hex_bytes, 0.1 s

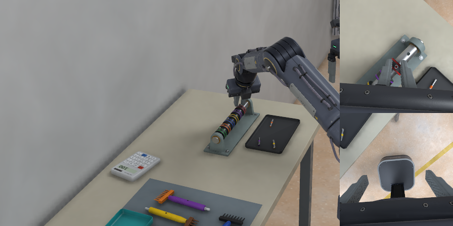R 499 782 1645, 0 100 0, 92 0 38, 110. L 170 943 1822, -10 88 47, 98 1 21, 16. Camera 1032, -4 47 88, 100 9 0

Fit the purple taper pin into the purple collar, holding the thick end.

8008008008008008000007A080E7C17E27A8831BAE
